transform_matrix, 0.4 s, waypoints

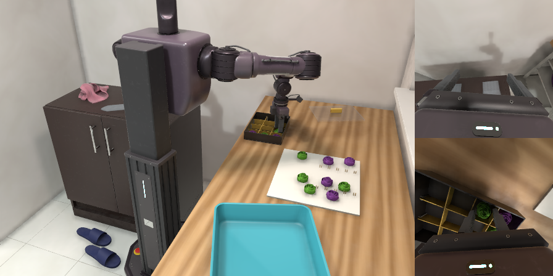R 488 -292 45, 0 0 -100, -77 -64 0, 41. L 571 345 233, 73 18 -66, 8 -98 -18, 110. Base. Camera -956 -776 809, 75 46 -48, 51 -86 -2
right matrix: 0.639 -0.769 0.004 0.488 -0.769 -0.639 0.001 -0.292 0.001 -0.004 -1.000 0.045; gripper: 0.041
left matrix: 0.677 0.077 0.732 0.571 -0.080 -0.981 0.177 0.345 0.731 -0.179 -0.658 0.233; gripper: 0.110
base: 0.000 0.000 0.000

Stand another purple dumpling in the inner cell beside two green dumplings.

right matrix: 0.639 -0.769 0.004 0.487 -0.769 -0.639 0.001 -0.292 0.002 -0.003 -1.000 0.051; gripper: 0.045
left matrix: 0.677 0.077 0.732 0.571 -0.080 -0.981 0.178 0.345 0.731 -0.179 -0.658 0.233
